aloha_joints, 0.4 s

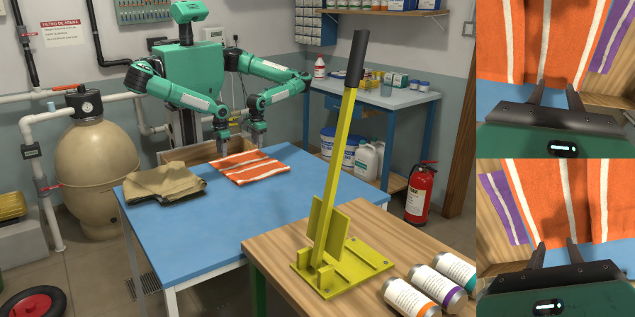R joints 98 20 -120 109 -89 62 -4, 486 -47 892, -3 0 -100, 100 -1 -3, 44. L joints 69 40 -86 115 72 -89 -16, 488 145 892, -2 1 -100, -100 0 2, 44. Torso joints 673. Base. Camera 1970 -732 1586, -81 42 -41, 48 88 -5
[1.207, 0.702, -1.499, 1.999, 1.261, -1.548, -0.280, 0.40, 1.718, 0.349, -2.101, 1.895, -1.558, 1.074, -0.062, 0.40, 0.673, 0.000, 0.000, 0.000]

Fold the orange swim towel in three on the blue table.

[1.175, 0.723, -1.524, 2.094, 1.194, -1.544, -0.198, 0.40, 1.723, 0.337, -2.137, 1.990, -1.647, 1.045, 0.070, 0.40, 0.674, 0.000, 0.000, 0.000]
